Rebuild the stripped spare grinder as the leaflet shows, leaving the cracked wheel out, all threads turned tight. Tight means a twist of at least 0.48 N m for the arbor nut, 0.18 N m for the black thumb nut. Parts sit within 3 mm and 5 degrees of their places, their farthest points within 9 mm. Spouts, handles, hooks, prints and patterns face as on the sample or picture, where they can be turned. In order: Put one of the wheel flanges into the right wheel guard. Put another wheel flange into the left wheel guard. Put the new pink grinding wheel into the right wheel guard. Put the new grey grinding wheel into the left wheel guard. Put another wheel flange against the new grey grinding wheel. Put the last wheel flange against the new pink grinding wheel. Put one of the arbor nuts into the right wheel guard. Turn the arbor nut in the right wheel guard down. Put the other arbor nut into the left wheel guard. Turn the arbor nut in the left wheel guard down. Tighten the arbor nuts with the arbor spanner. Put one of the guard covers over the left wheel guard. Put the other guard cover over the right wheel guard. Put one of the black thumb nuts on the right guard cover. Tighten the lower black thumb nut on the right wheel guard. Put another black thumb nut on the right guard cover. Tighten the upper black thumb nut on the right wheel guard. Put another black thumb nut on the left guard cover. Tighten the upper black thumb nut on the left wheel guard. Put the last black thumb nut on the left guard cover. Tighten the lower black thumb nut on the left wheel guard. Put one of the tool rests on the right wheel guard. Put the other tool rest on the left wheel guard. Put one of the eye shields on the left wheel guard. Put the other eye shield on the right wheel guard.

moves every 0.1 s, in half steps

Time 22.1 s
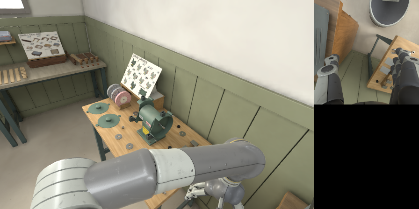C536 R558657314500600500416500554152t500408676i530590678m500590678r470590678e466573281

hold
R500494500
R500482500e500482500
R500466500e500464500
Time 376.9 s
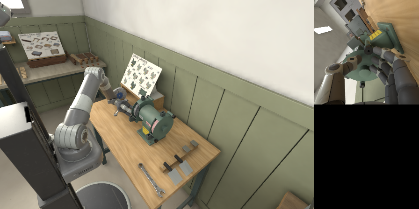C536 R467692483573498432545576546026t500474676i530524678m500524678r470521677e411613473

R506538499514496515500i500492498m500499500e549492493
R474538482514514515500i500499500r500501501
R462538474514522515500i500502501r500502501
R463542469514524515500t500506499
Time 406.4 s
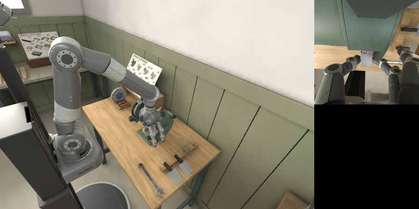C536 R497678422500600500562500422028t500472676i530595676m500524678r470594677e423552390

R500498500t500499500m500501500
Rt500498500m500502500
R500498500t500497500m500503500
R500494500t500496500m500503500
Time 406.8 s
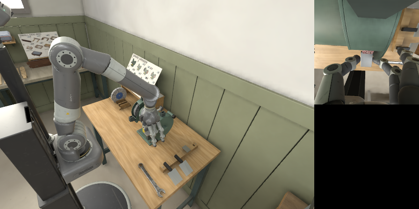C536 R497678422500600500562500422034t500470676i530595676m500527678r470594677e423552390

R500482500t500493500i500514493m500507500r500515492
R502470497500498500500t500495500i500517491m500505500r500522487
R507464483500488500500t500497500i500517490r500523486
R515466469500476500500i500516489r500516489
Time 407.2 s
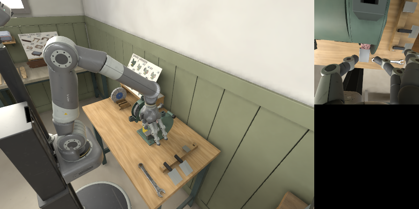C536 R498671420500600500567500426044t500465676i530611667m500532678r470616664e419551388

R530476457500468500500i500514490m500501500r500510492
R547488455500464500500i500511492r500506495
R553494456499464502500i500506495
R552496461497464500500r500504496
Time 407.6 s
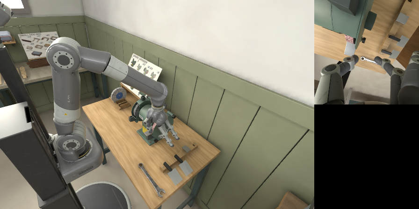C536 R508668410500600500585500447045t500465676i530623658m500533678r470623659e423552388

R551500465498464499500r500502498
R552504471500464500500i500502498r500502498
R554510479500464500500i500503497r500503497
R555514487500464500500
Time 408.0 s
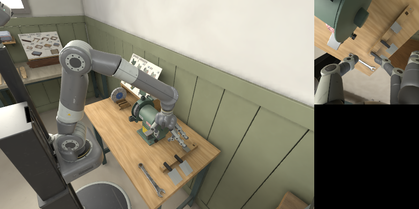C536 R519670405499600500596500472045t500465676i530622659m500533678r470622659e432554389

R555518492498464499500e552518500
R556522497500464497500r500504496
R555526502501466498500
R550528508500466500500
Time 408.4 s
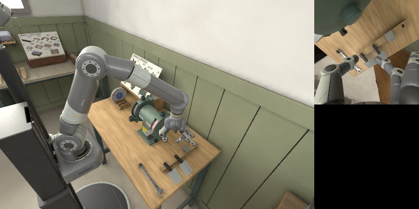C536 R532675404500600500600500500045t500465676i530622659m500533678r470622659e444559390

R551530511500464500500
R551530514501464498500
R552534517501466498500
R553536518500466497500
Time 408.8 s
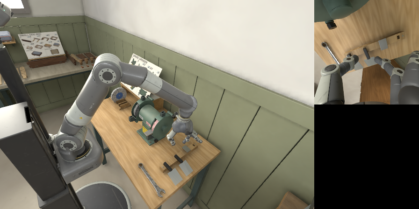C536 R543682408499600500596501527045t500465676i530622659m500533678r470622659e457565391

R557540520501464498500
R559542524501464498500
R559548527500466500500
R555552534500466500500
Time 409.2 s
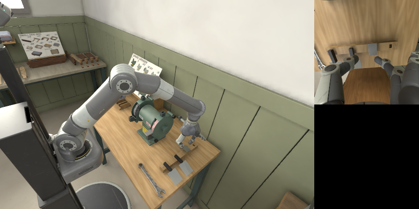C536 R556692413499600500585501552045t500465676i530622659m500533678r470622659e470575392

R533552530501474498500
R510544524502482497500
R498524513
R498506503500498497500
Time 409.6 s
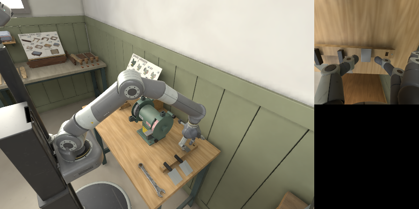C536 R559700418500600500579500562045t500465676i530622659m500533678r470622659e477582394

hold
R500498500500500500500
R500500500
hold
R500502500
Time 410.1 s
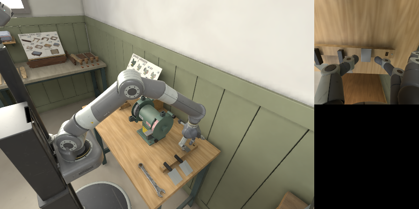C536 R559700418500600500579500562045t500465676i530622659m500533678r470622659e476582394

R501510498
R501520498500498500500
R500524497
R498524499
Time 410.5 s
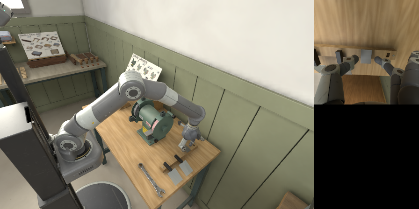C536 R559703417500600500578500563045t500465676i530622659m500533678r470622659e478583394

R500520500
R500516500
R500508500
hold
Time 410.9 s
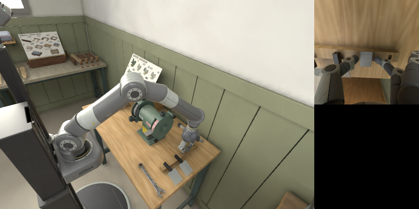C536 R559707417500600500578500563045t500465676i530622659m500533678r470622659e479585394

hold
Rt500505500i500503497m500494500r500503497
hold
Rt500505500
Rt500505500i500503497m500494500r500503497
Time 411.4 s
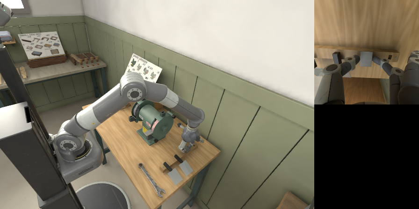C536 R559707417500600500578500563036t500469676i530622660m500528678r470621660e479585394

Rt500505500m500494500
Rt500505500m500494500
Rt500502499m500496498
Rt500506498i500501499m500489496r500501499
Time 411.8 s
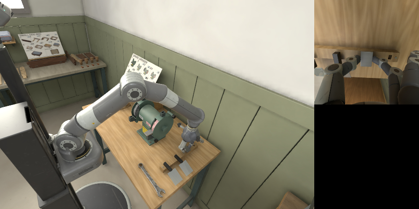C536 R559707417500600500578500563030t500471676i530621660m500525679r470621661e479584394

Rt500511496i500497503m500482493r500497502
Rt500513496i500493505m500481493r500493505
Rt500513496i500492506m500481493r500493505
Ri500492506r500496503
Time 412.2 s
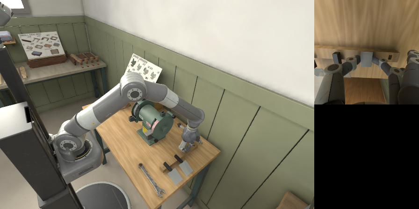C536 R559707417500600500578500563028t500472676i530614665m500524678r470610669e479585394

Ri500492505r500499501
Ri500492505
hold
R500492500i500494504r500500499
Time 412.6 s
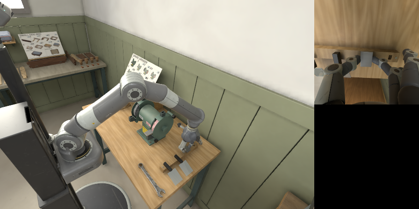C536 R559707417500600500578500563028t500472676i530606671m500524678r470609670e479585394

R500476500
R500452497502498501500
R499426492504494501500i500499500r500494503
R490410486509490501500i500501499r500492505
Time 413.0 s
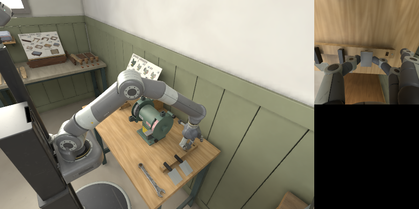C536 R559697417499600502577499564028t500472676i530601674m500524678r470607670e476580393

R477404484512484504500
R462406488514480505500i500498501r500493503
R453408494515478503500r500497501
R446410496516476501500
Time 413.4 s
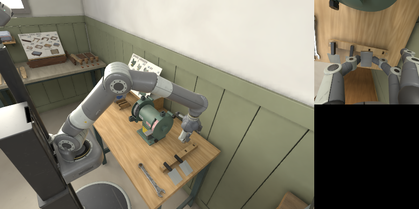C536 R551676414497599511567493574028t500472676i530601674m500524678r470597675e464570385

R444410500516476501500i500498501r500497501
R444412500516474501500
R443414501514472500500
R439416504511472498500
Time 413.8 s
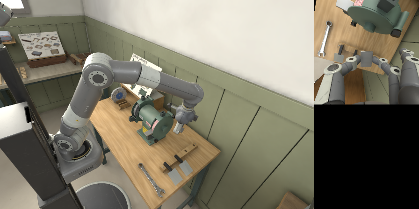C536 R539657414495597522551484585028t500472676i530599675m500524678r470595676e450561381

R434420510510470497500
R429426518510468497500
R421436525508468496500
R415448533506468495500
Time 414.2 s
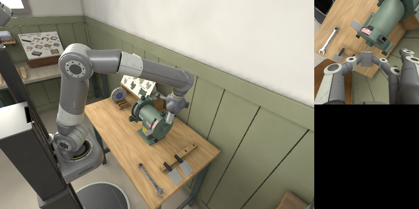C536 R523641418493596527529476593028t500472676i530599675m500524678r470595676e433554381

R412462546505468493500
R412480553500466493500
R414494557499466492500
R416506561499466492500
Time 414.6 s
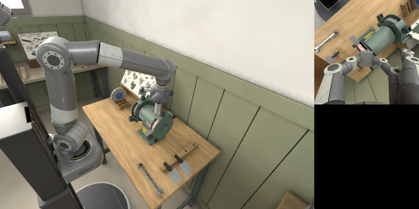C536 R504636429493596526503474596028t500472676i530599675m500524678r470595676e415551385

R417516562496466492500
R421524564494466491500
R422530565491468491500
R422534565491468491500
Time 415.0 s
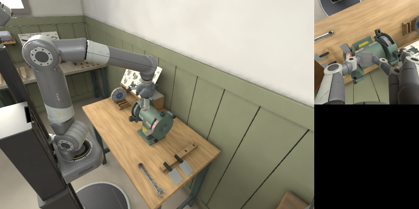C536 R486641443494598520476479595028t500472676i530599675m500524678r470595676e404550387

R426536563489468492500e476500510
R429542563489468492500
R435552562487470494500
R445564554487472494500
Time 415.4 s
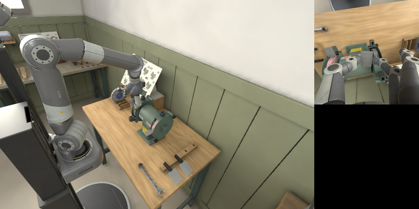C536 R470651456497600509453490588028t500472676i530599675m500524678r470595676e402550389

R461576541487474494500
R475572532491478496500
R485558521494486498500
R493536510497492498500
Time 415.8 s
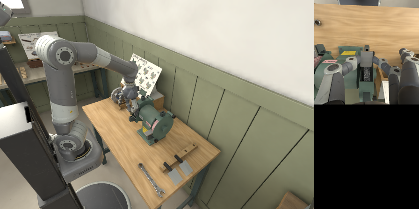C536 R464665463499600501440499580028t500472676i530599675m500524678r470595676e415551391

R496514502498496499500
hold
hold
hold
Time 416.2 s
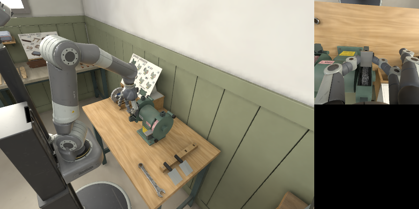C536 R464668464500600500438500578028t500472676i530599675m500524678r470595676e417551392

hold
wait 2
R501498498
hold
hold
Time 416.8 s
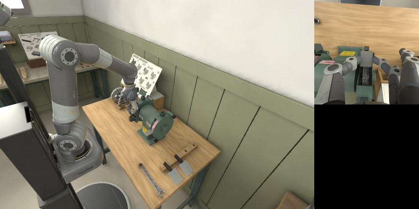C536 R464668464500600500438500578028t500472676i530599675m500524678r470595676e417551392

hold
R500502500
R501504498
R501508498
R500510500
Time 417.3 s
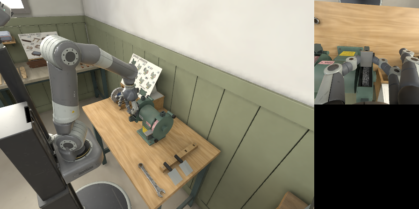C536 R464669464500600500438500578028t500472676i530599675m500524678r470595676e418551392

R500510500
R500508500
R500510500
R498510499
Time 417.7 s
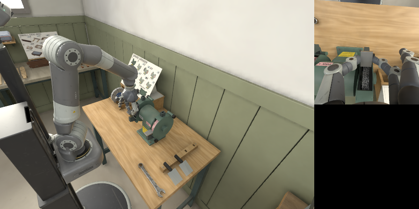C536 R464672464500600500438500578028t500472676i530599675m500524678r470595676e419551392

hold
R500500500
hold
hold
